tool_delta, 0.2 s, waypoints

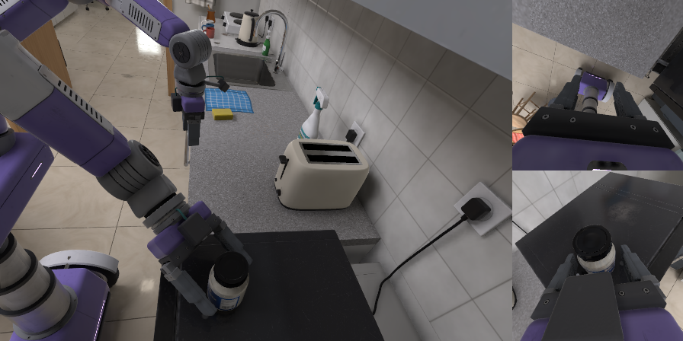R 24 397 178, 73 50 -47, -54 0 -84, 83. L -106 424 588, 1 100 0, 37 0 -93, 62. Camera 644, 12 66 74, 98 -18 0

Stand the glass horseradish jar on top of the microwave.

R496500485500500500502 L500500500
